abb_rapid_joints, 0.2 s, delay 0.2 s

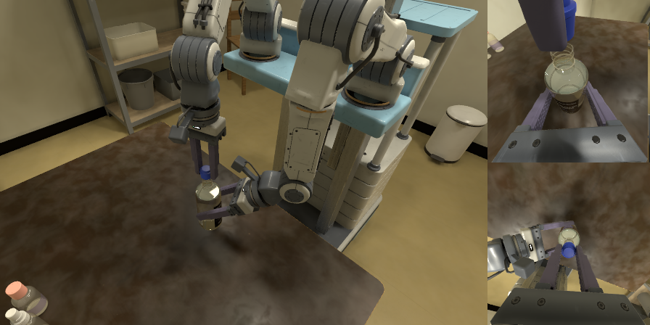R joints -29 39 94 0 47 -171, 695 43 188, 0 0 -100, 34 -94 0, 27. L joints 5 61 123 116 56 -4, 698 39 68, 39 -71 -58, -87 -49 0, 60. Torso joints 723. Camera 952 392 604, -54 -50 -67, -70 71 3
T_ROB_R: MoveAbsJ [-28.7,39.5,93.6,0.3,46.9,-171.1], vmax, fine, tool0;
T_ROB_R: g_MoveTo 27.0;
T_ROB_L: MoveAbsJ [4.7,60.6,122.6,116.5,55.7,-3.6], vmax, fine, tool0;
T_ROB_L: g_MoveTo 60.0;
Set_torso [722.9];

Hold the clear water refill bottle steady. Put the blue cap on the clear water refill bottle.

T_ROB_R: MoveAbsJ [-28.7,40.7,94.2,0.3,45.0,-171.0], vmax, fine, tool0;
T_ROB_R: g_MoveTo 0.0;
T_ROB_L: g_MoveTo 49.9;
